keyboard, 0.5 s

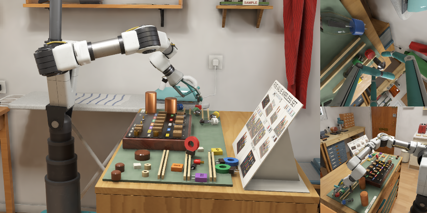R 185 459 2077, 65 73 19, 70 -68 21, 67, tips 0 53 155, 29 16 200, -29 16 200. Base. Camera 527, 0 23 97, 100 -1 0

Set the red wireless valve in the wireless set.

> d1 r1 x28 index -21 -11 -2 middle 21 -11 -2
